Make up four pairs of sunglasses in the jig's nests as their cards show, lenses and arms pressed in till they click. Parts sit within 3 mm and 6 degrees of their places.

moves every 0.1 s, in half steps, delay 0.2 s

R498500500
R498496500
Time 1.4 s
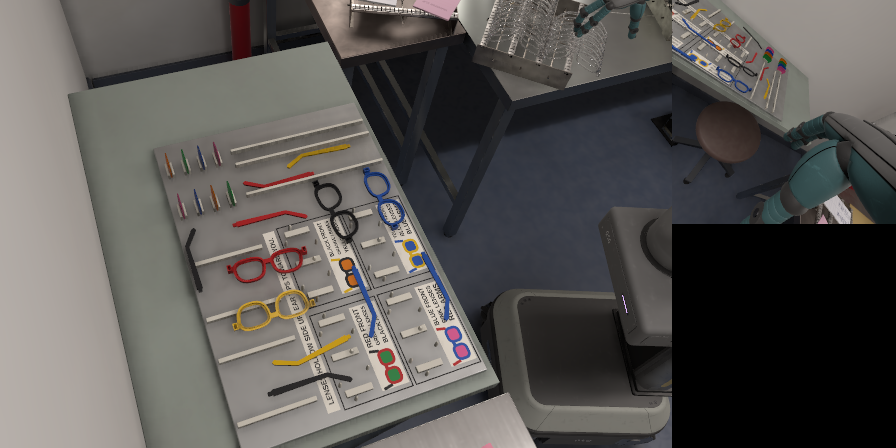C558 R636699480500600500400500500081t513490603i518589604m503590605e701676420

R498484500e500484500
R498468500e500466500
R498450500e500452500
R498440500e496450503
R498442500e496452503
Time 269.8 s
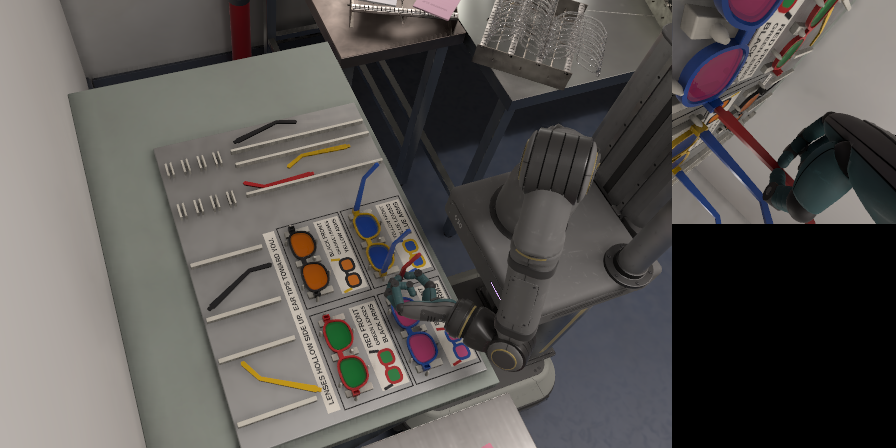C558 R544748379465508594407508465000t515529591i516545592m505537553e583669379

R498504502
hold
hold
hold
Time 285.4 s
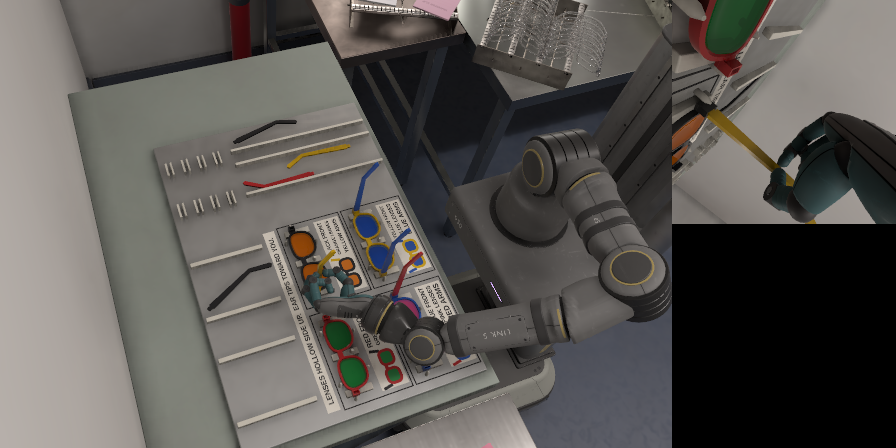C558 R510747378462509592408499462001t515529590i516547592m505538552e619700354

Rm500499507
Rm500500505
Rm500501504
R501498496
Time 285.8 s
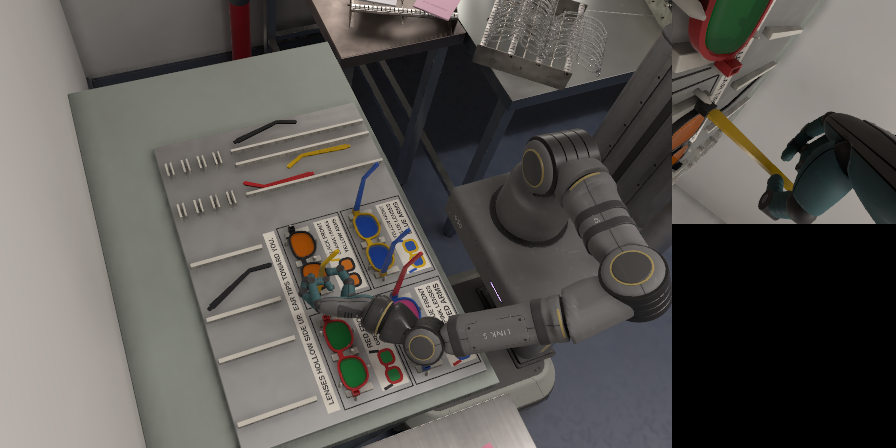C558 R510747378462509592408499462010t515523590i515555592m505536558e619700354

R508496485
R512482470
R516460459
R513432468496502501500
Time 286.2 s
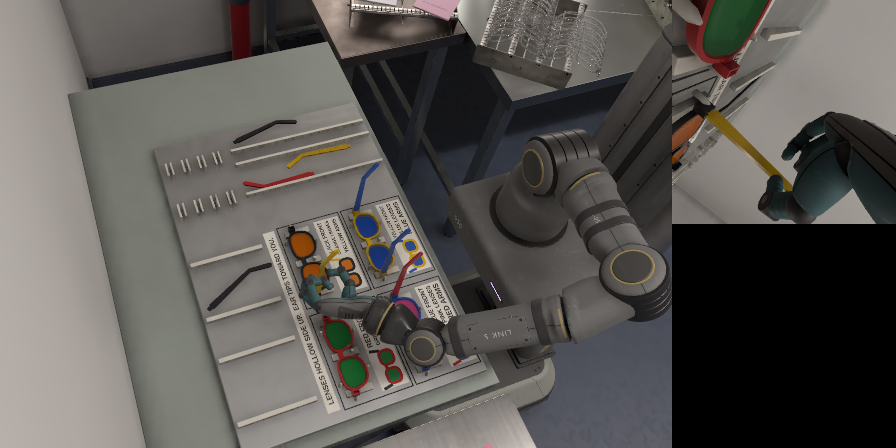C558 R511747376462509592408499462011t515522590i515556592m505537562e619699354

R505406493492506503500
R491404534483514507500
R477426572469522509500
R467454602457528513500
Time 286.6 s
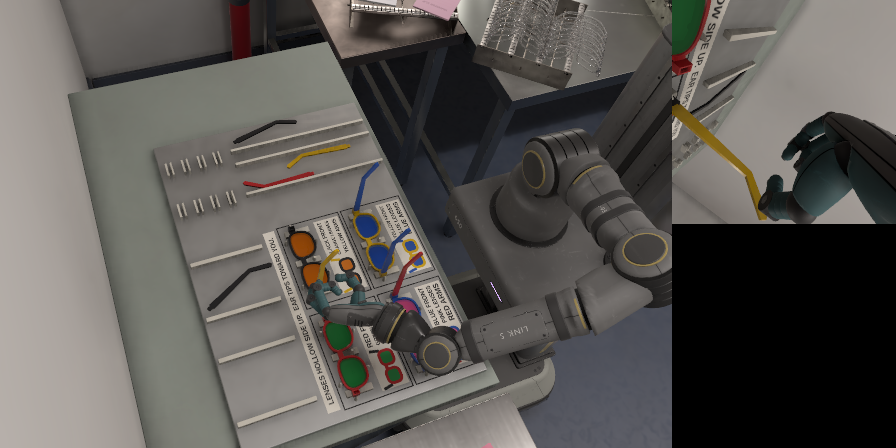C558 R513736372463511592407497463011t515522590i515556592m505537562e621692357

R461476617454532515500
R462488621452534516500
R462494621452534516500
R462494621451534514500
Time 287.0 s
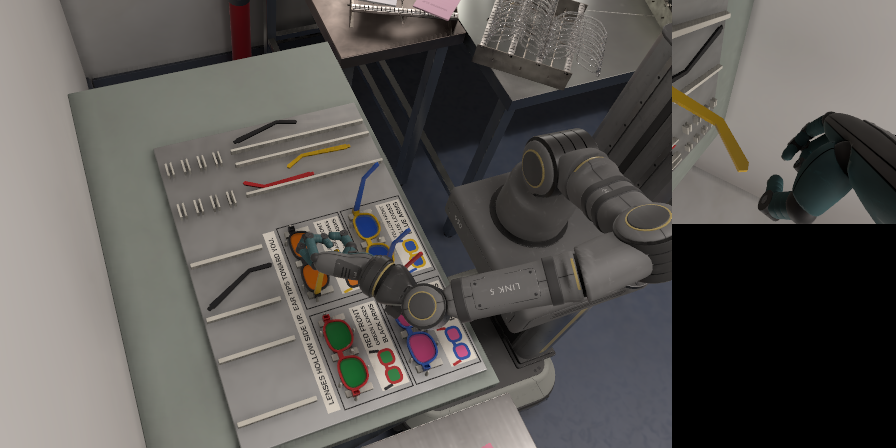C558 R508726390478534592403482484011t515522590i515556592m505537562e614681361

R462494623452532516500
R462494623452532516500
R464496623452532516500
R464494623451532514500
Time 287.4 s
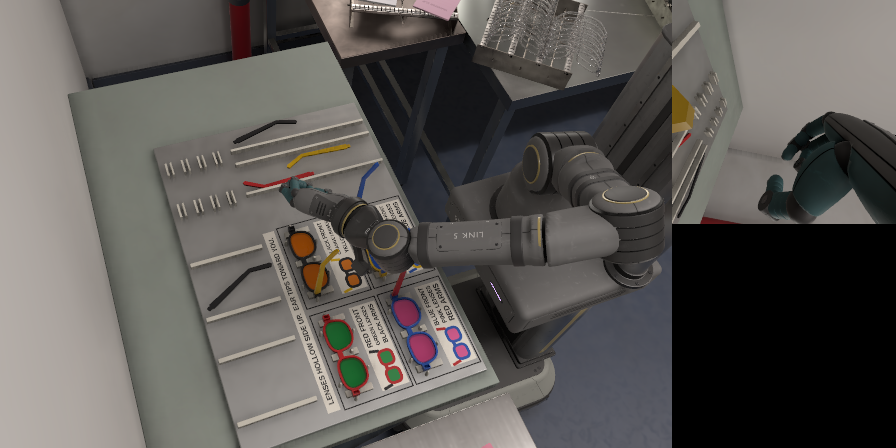C558 R502726409491556582404473508011t515522590i515556592m505537562e605677364

R465494625451532514500
R465496625452534516500
R465496625452534516500
R465498625452532516500
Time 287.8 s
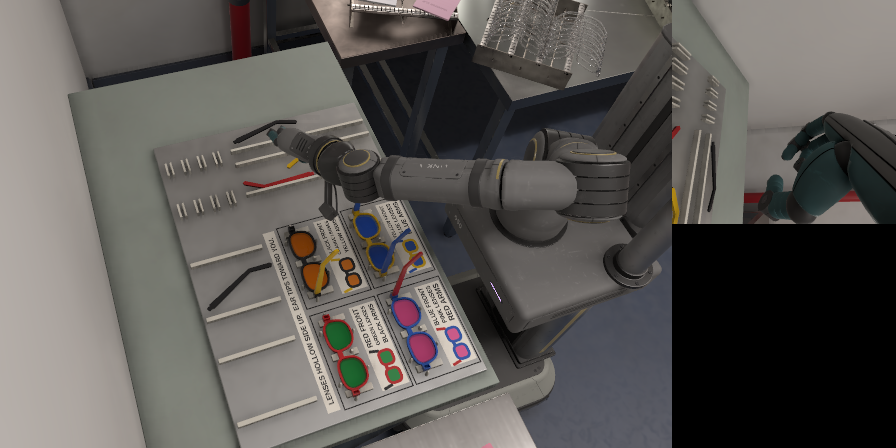C558 R496726431500578562412471537011t515522590i515556592m505537562e591669375

R467496627450532516500
R469500626452532516500
R469510626452532516500
R473536611458528515500
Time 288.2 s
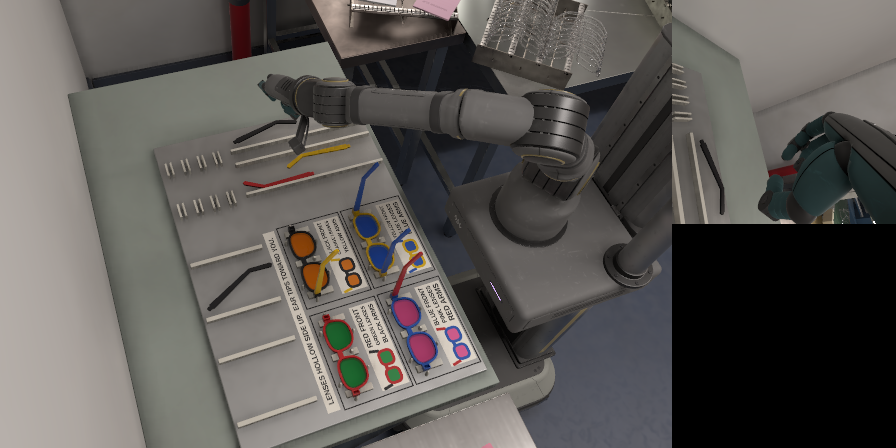C558 R490727453503594535425479562011t515522590i515556592m505537562e579662393

R481572584467522511500
R488602550481514507500
R496620525
R499620508
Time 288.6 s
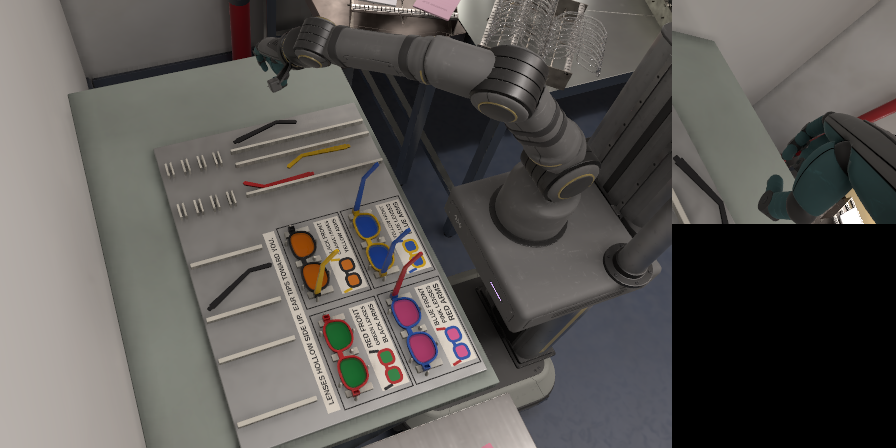C558 R484735473498600507440493580011t515522590i515556592m505537562e566666412

R500614502498500500500
R500596500
R500574500
R502546500
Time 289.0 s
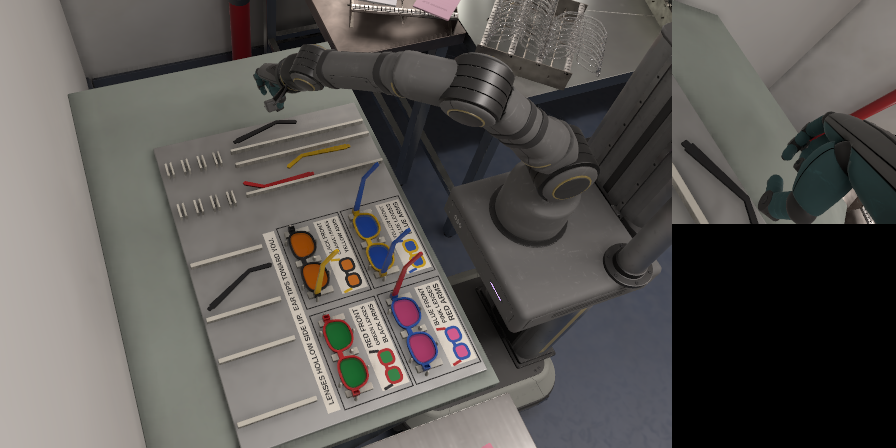C558 R484754475497600504441495581011t515522590i515556592m505537562e560672413

R502522500
R500508500
hold
hold
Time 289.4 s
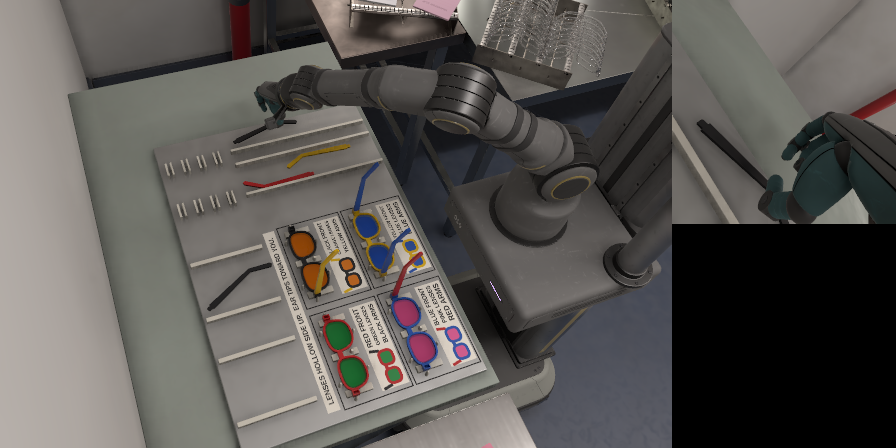C558 R484764475497600504441495581011t515522590i515556592m505537562e556677413

R500498500
hold
hold
R502498500
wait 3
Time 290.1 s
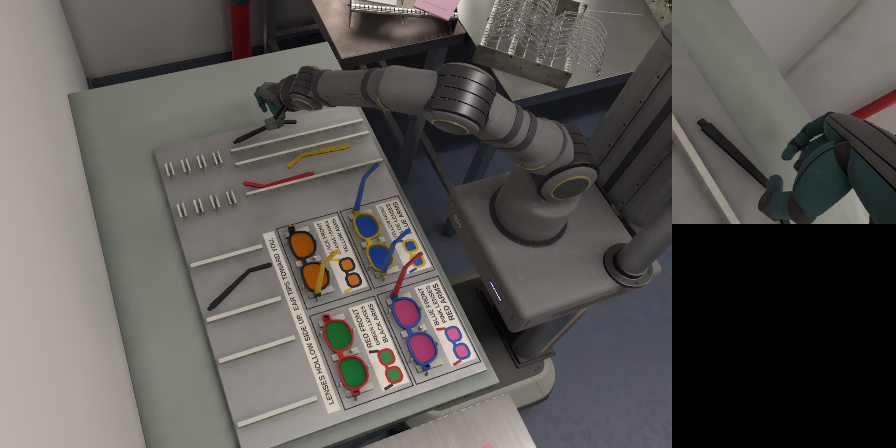C558 R484764475497600504441495581011t515522590i515556592m505537562e556677413

R498520502502500500500t500503500i500498500
R497538507t500502499i500497498
R497546507t500502500i500498500
R499538506t500502499i501497499
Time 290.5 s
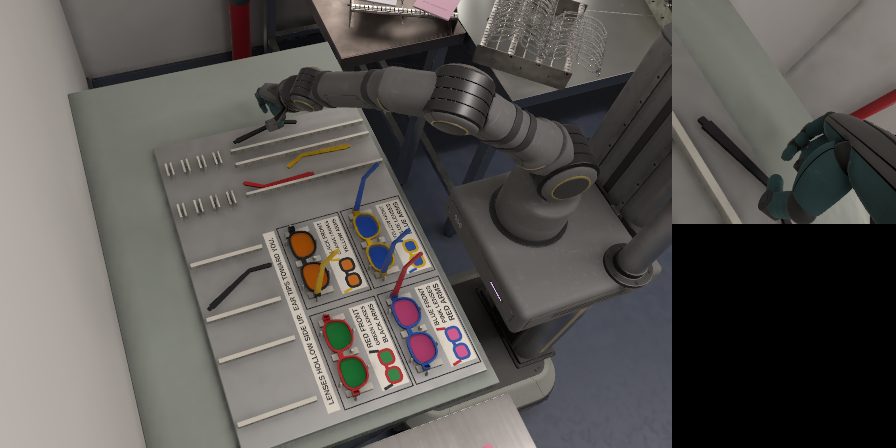C558 R484766475497600504441495581010t515524590i515555592m505537562e556677413

R501528504t500505498i501495498m500500498
R500518502t499500500i500499500m500500501
R500510500t500499501i499502501
hold
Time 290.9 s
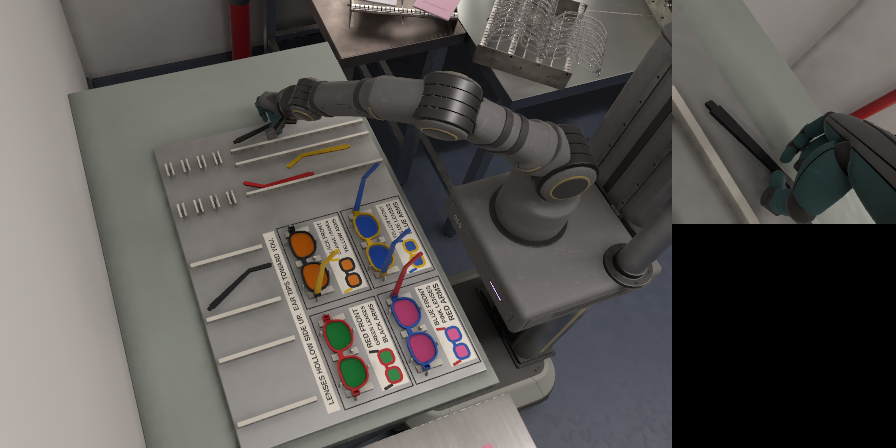C558 R484773476497600505441495581004t515527589i515551590m506537561e553682414

hold
Rt500503501i500496501
hold
hold
Rt500503500i501495500
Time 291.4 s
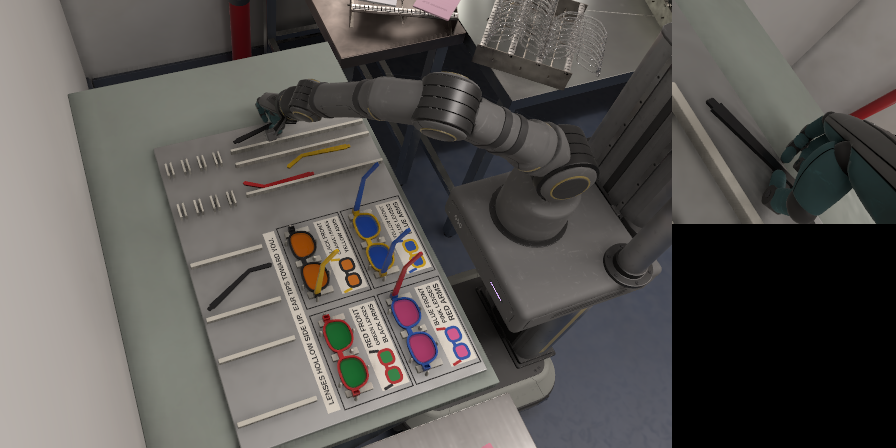C558 R484773476497600505441494581004t514528590i515551592m506537563e552682414

Rt500503500i501495500
Rt500503500i501495500
Rt500498500i500499500
Rt500501499i500497498m500500499
Rt501502498i501496497m500500497
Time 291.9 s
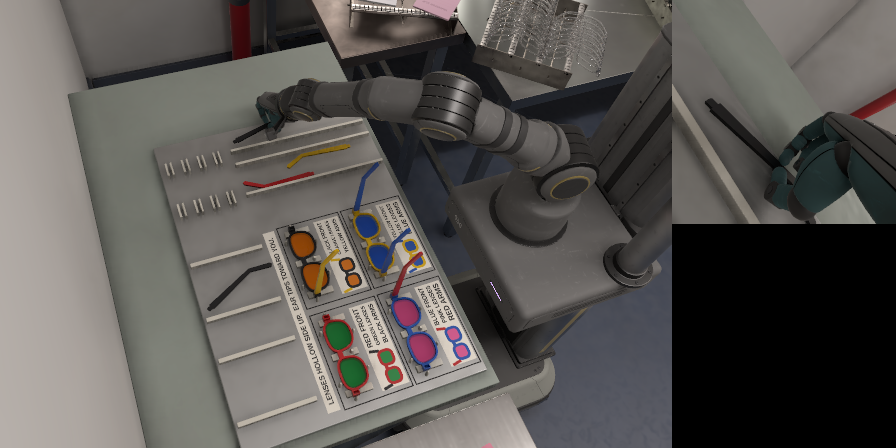C558 R484773477497600505441494581000t514531591i516548592m506537563e552682414

Ri501497498
Rt501503499i501496499m500500497
Rm500500497
R500500498t500504499i500495499
hold
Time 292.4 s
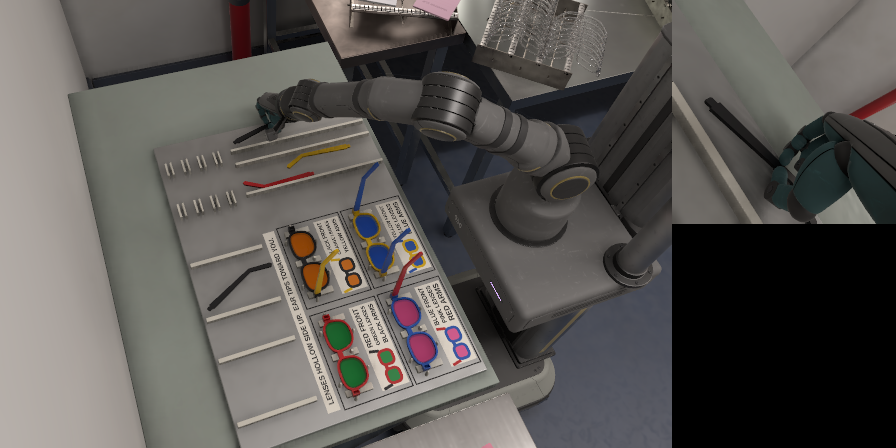C558 R484773477497600505441494581000t515531589i516547591m506537559e552682414

R500500498t501506497i501494497m500500497
hold
R500494498
R500482498m500500498
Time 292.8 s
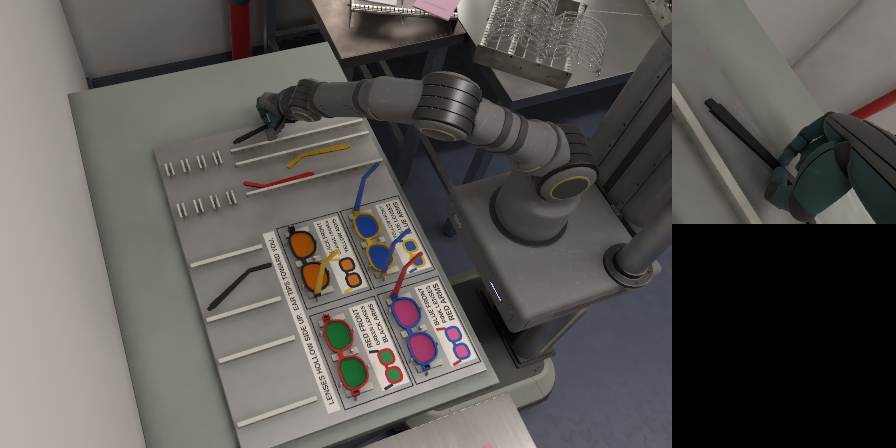C558 R484773476497600505441494581000t515531590i516547592m506537556e552682414

R500468500
R500458500
R500462500
hold
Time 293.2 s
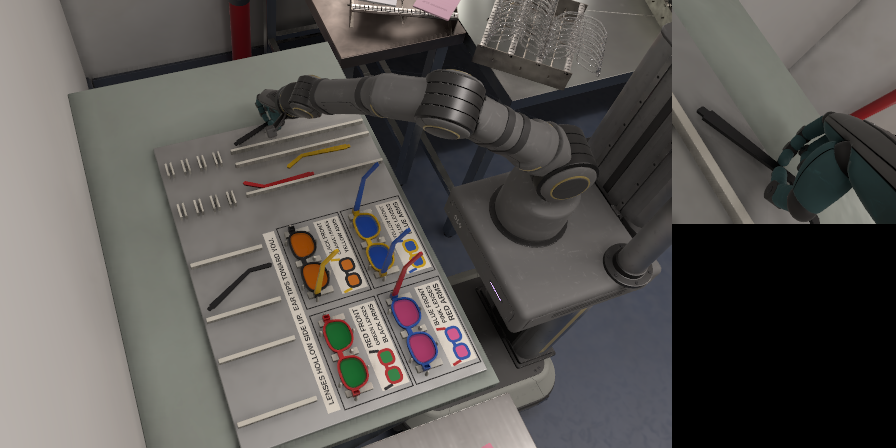C558 R484769476497600505441494581000t515531590i516547592m506537554e554680414

R500492502
hold
hold
hold
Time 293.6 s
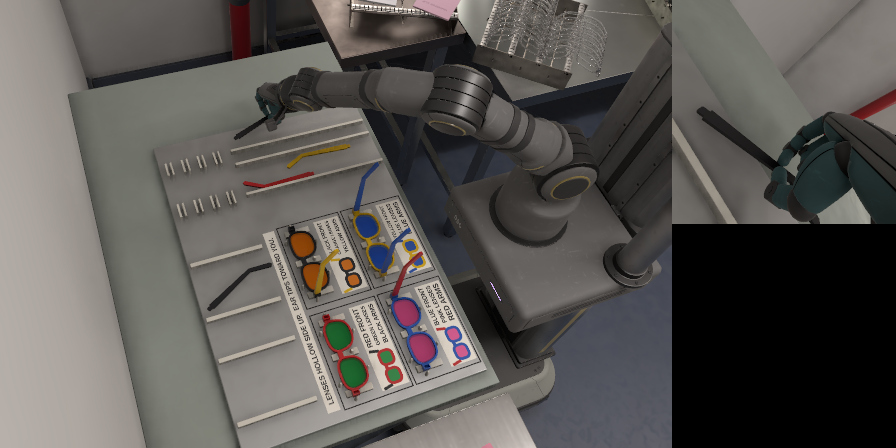C558 R484766476497600505441494581000t515531590i516547592m506537554e555678414

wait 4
R500470500
R500436500
R498400498
R499384496
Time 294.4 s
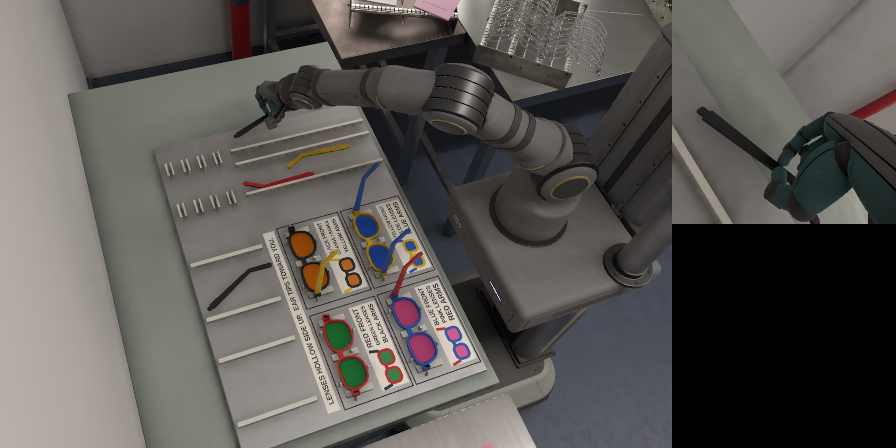C558 R484763476497600505441494581000t515531590i516547592m506537554e555678414

R499374496504498499500
R503372491508494497500
R505374477516490496500
R510382460523484492500
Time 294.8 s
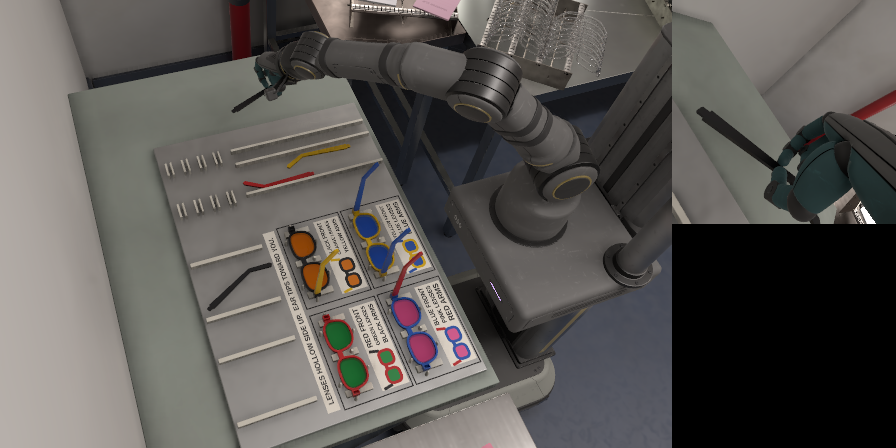C558 R484739476497600507440493580000t515531590i516547592m506537554e565667413

R516396433531480491500
R523414411537476490500
R526434393541474490500
R531452384541474488500
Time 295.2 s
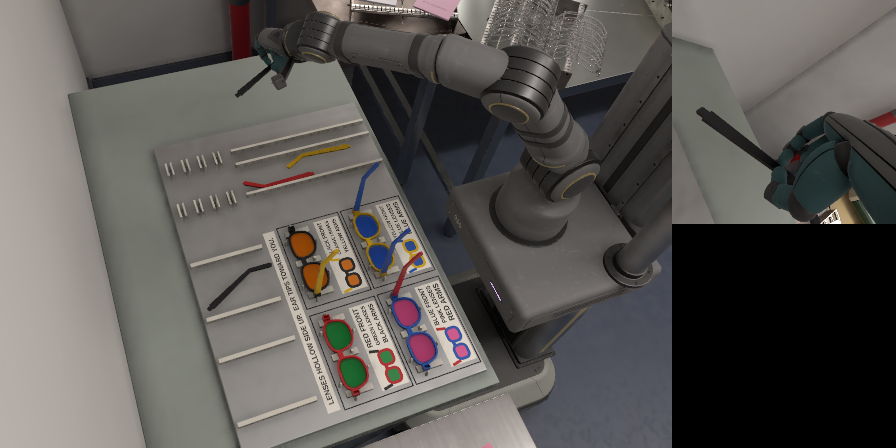C558 R486721468500598521432484572000t515531590i516547592m506537554e572662407

R532466378543474487500
R533474375543474487500
R535482371543472487500
R535488371543472487500e568516431
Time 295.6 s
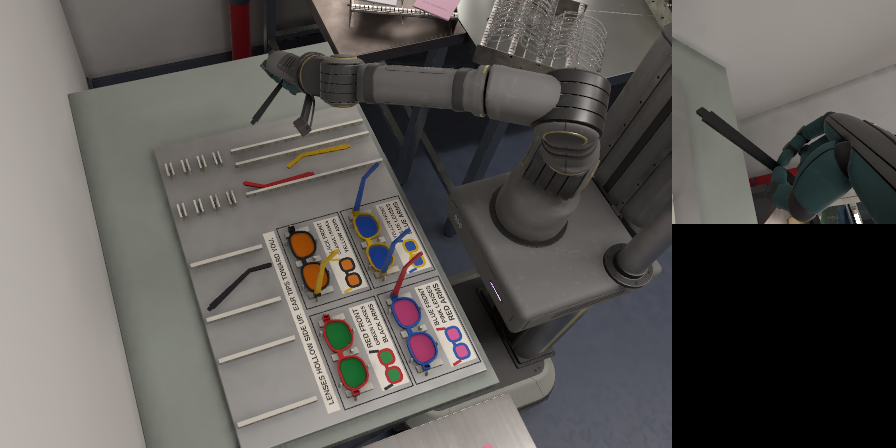C558 R493711445501587549419472551000t515531590i516547592m506537554e589658392

R537494371543472489500
R535500373541474490500
R537506373541474488500
R535512375541474488500
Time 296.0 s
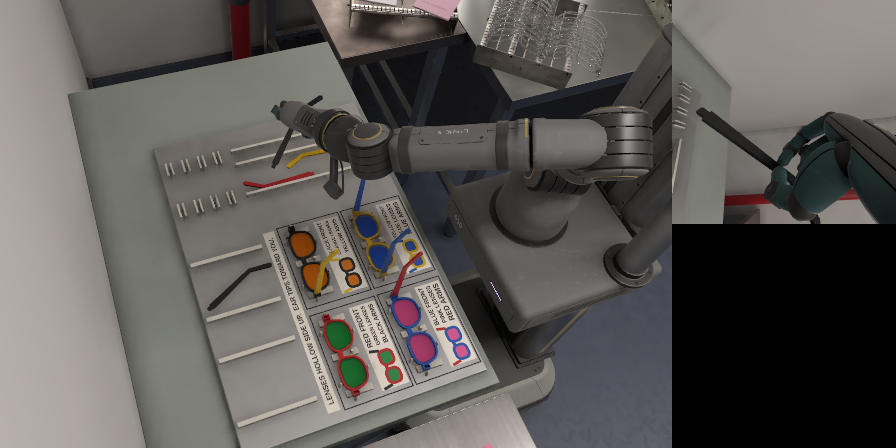C558 R499709421495571570410467527000t515531590i516547592m506537554e602662380

R535518375543472487500
R536524377543472487500
R536532379541472488500
R534538381541474490500
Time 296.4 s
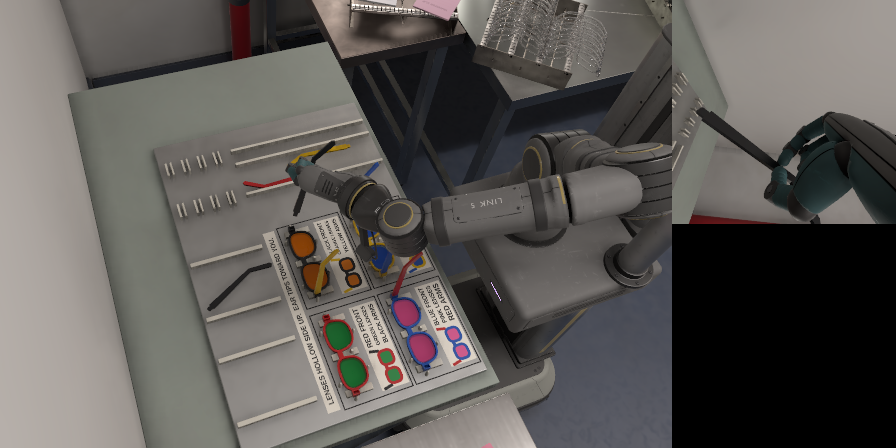C558 R505711402488554583405470506000t515531590i516547592m506537554e609666373

R533550386541474490500
R532564394541474490500
R529584411539474488500
R522598430535476489500
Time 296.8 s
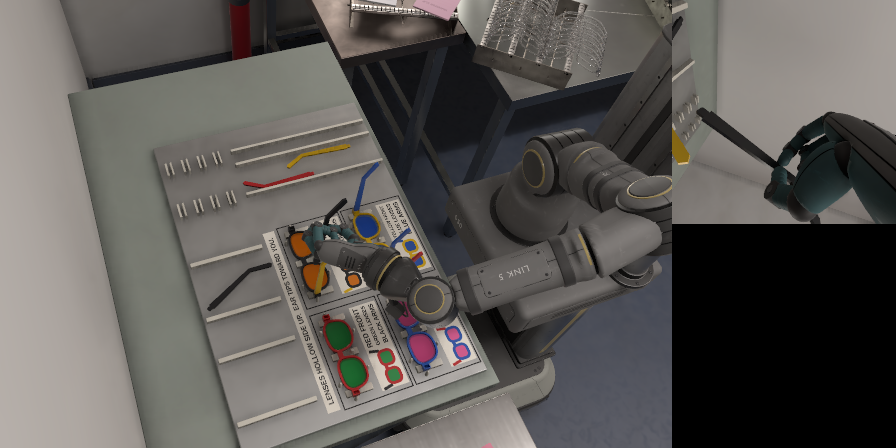C558 R512719377474529592404479479000t515531590i516547592m506537554e617677364

R514598457529480491500
R507586479521486493500
R503564493512490496500
R500544498506496497500
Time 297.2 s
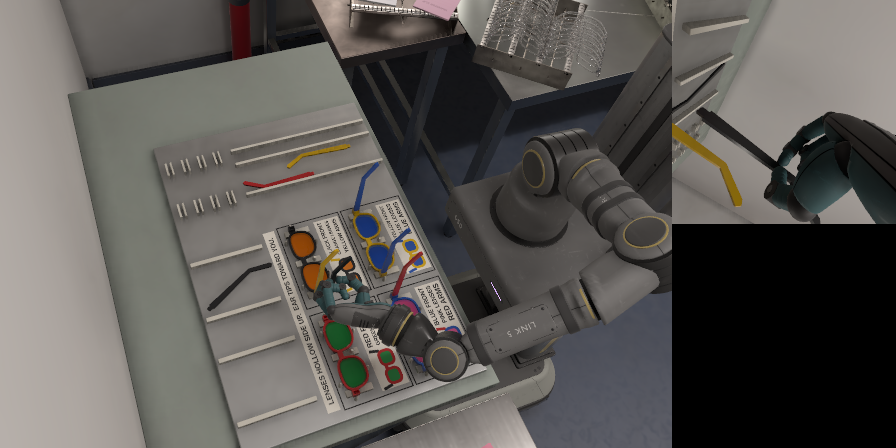C558 R515734368464513592407490465000t515531590i516547592m506537554e619687359

R498526500
R498516500
R498508502
hold
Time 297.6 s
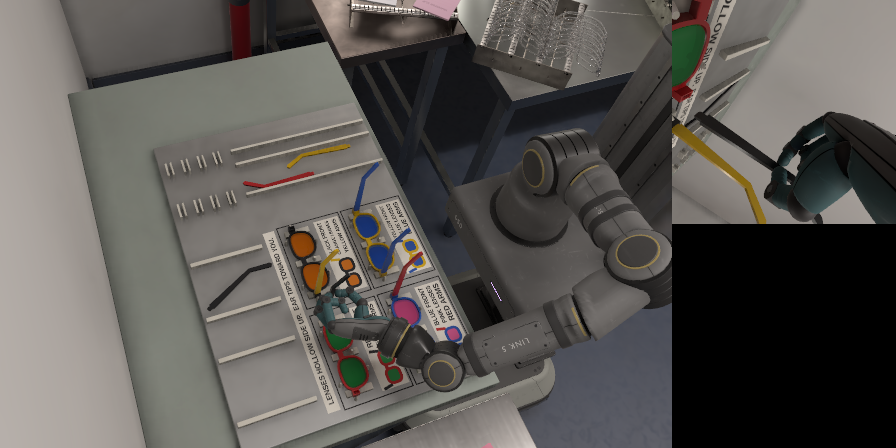C558 R515742367461509592408493462000t515531590i516547592m506537554e619693356

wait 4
R498498502
hold
hold
hold
R496500501496500499500
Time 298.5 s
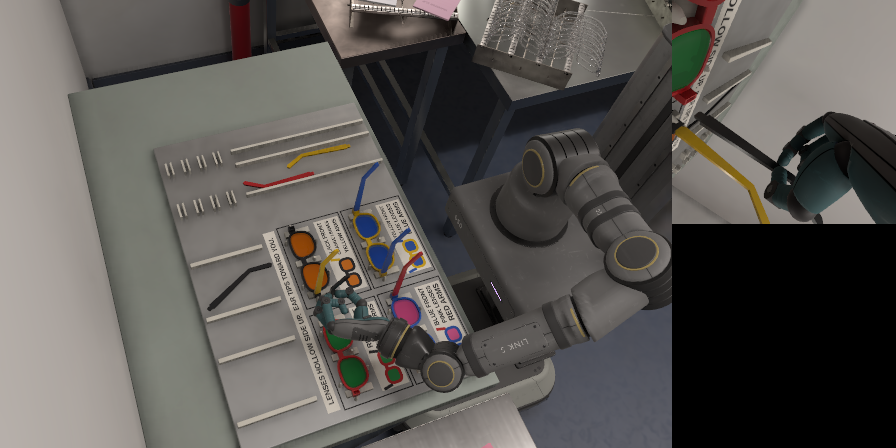C558 R515742367461510592408493462000t515531590i516547592m506537554e619694356

R496500501491502497500
R494500501487504496500
R496502501487504496500
R496504501
R498506500
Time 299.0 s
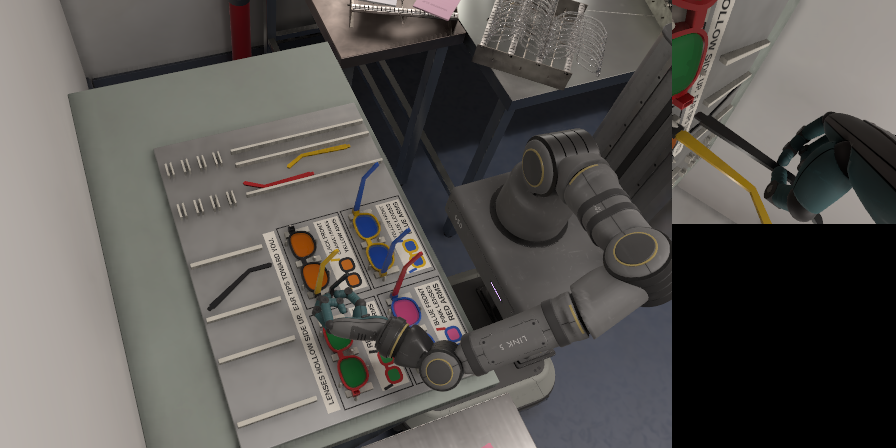C558 R514743367463516592407492464000t515531590i516547592m506537554e618692357

R498504500500500498500
hold
hold
hold
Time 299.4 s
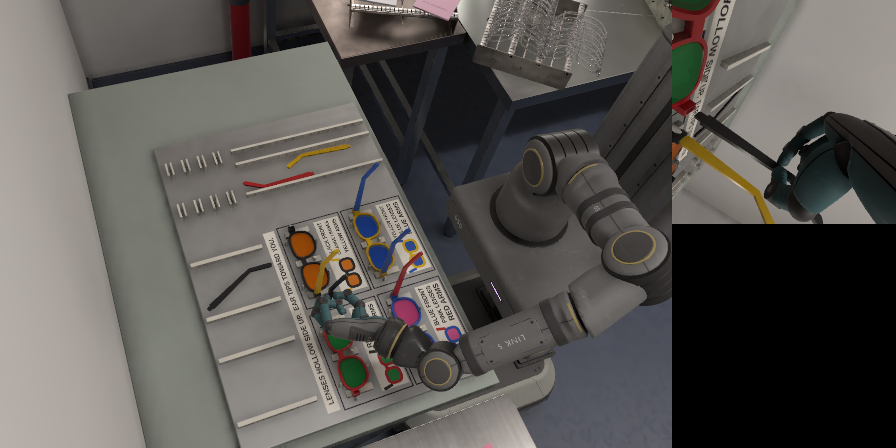C558 R514744367464518592407492465000t515531590i516547592m506537554e617692356

R500502502500498500500
R500506502498496500500
R500508502
R498508502
R498508502
